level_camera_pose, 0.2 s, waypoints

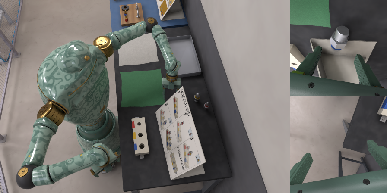R -232 1187 294, 0 100 1, 80 0 60, 110. L 98 1319 748, -6 85 -52, 100 1 -9, 66. Base. Camera 1402, -4 87 50, 100 4 0
R442797324500600501580500560110 L524830437494585448600501491066 B500500500

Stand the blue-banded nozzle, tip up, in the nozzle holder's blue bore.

L524830436493585447599499486066
